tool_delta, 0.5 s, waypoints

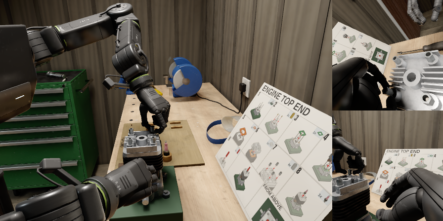R -73 287 400, -4 63 78, 87 -36 34, 11, tips 13 27 105, 18 51 105, 3 51 105, -10 52 102, -23 53 92. L -43 277 576, -2 100 1, -75 -3 66, 7, tips 15 -25 90, 16 -53 92, 5 -37 60, -8 -34 52, -18 -33 47. Base. Camera 462, -1 35 94, 100 4 0

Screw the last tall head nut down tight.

R500500500i500501500m500500500r500500500l500500500 L500502498503501356501t500499500i500500500m500500501r500500503l500500502 B500500500
